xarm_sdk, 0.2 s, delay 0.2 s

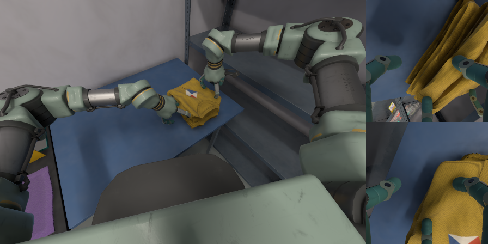R 584 -273 98, 13 -21 -97, -41 88 -24, 81, tips 0 -49 147, 42 24 147, -42 24 147. L 486 -75 65, 24 -52 -82, 96 -1 28, 80, tips 0 48 147, 41 -24 147, -42 -24 147. Base. Head -12 54. Camera 98 -15 551, 57 -12 -82, -20 -98 0
right.set_servo_cartesian([584.2, -273.2, 98.1, -166.0, 1.9, -154.8])
right.set_gripper_position(482)
right.move_thumb(0.0, -48.5, 147.0)
right.move_index(41.6, 24.2, 147.0)
right.move_middle(-41.9, 23.9, 146.7)
left.set_servo_cartesian([486.0, -75.1, 64.7, 160.8, 30.0, 79.6])
left.set_gripper_position(477)
left.move_thumb(0.0, 47.6, 146.8)
left.move_index(41.4, -24.0, 146.9)
left.move_middle(-41.8, -23.9, 146.6)
base.move(0.0, 0.0, 0.0)
head.move(-11.6, 54.4)

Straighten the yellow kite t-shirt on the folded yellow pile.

right.set_servo_cartesian([584.0, -273.2, 92.3, -165.9, 1.9, -154.8])
right.set_gripper_position(481)
right.move_thumb(0.0, -48.6, 147.0)
right.move_index(41.3, 24.2, 147.0)
right.move_middle(-41.0, 23.2, 146.7)
left.set_servo_cartesian([486.1, -75.3, 64.5, 160.8, 30.0, 79.6])
left.set_gripper_position(479)
left.move_thumb(0.0, 47.9, 146.8)
left.move_index(41.8, -24.5, 146.9)
left.move_middle(-41.8, -23.5, 146.7)
base.move(0.0, -0.1, 0.0)
head.move(-11.7, 54.4)
